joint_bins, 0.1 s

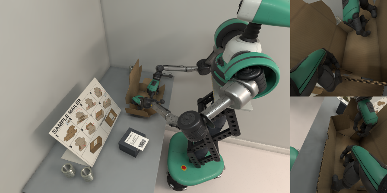R joints 12 13 -18 87 49 -76 -53, 418 -83 14, -10 3 -99, 36 93 -1, 36, tips 15 12 112, 15 82 113, 6 44 74, -10 40 66, -22 39 60. L joints 56 42 -90 89 40 -18 10, 516 76 47, 33 -3 -94, -51 83 -20, 0, tips 14 -37 105, 19 -52 109, 7 -45 62, -10 -43 56, -22 -41 51. Torso joints 410. Base. Camera 317 809 878, 14 -71 -69, -98 -21 2

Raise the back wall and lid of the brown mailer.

128 128 128 128 128 128 128 96 128 128 128 128 128 128 128 128 128 128 128 128 128 128 128 128 128 128 128 128 128 128 0 128 128 128 128 128 128 128 128 128 128 128 128 128 128 128 128 128 128 128
